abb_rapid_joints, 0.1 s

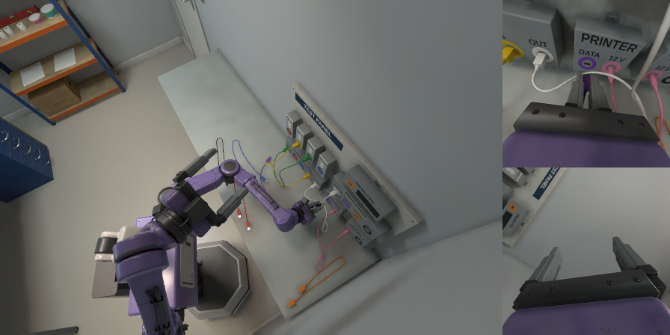R joints 157 1 104 31 89 82 -148, 406 61 785, 71 69 -16, -43 60 68, 94. L joints 76 30 100 89 -11 99 52, 699 168 105, 80 32 -50, 38 -93 0, 15. Torso joints 689. Base. Camera 483 -165 1235, -5 46 -89, 99 -12 -12
T_ROB_R: MoveAbsJ [157.3,0.6,104.2,31.0,89.4,82.0,-148.0], vmax, fine, tool0;
T_ROB_R: g_MoveTo 94.0;
T_ROB_L: MoveAbsJ [76.4,30.3,100.3,89.3,-11.5,99.4,51.7], vmax, fine, tool0;
T_ROB_L: g_MoveTo 14.7;
Set_torso [688.8];
Set_base [0.0,0.0,0.0];

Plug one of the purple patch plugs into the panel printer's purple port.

T_ROB_R: MoveAbsJ [157.3,0.6,104.2,30.9,89.4,82.0,-148.1], vmax, fine, tool0;
T_ROB_L: MoveAbsJ [76.4,30.4,100.3,89.3,-11.4,99.3,51.6], vmax, fine, tool0;
T_ROB_L: g_MoveTo 0.4;
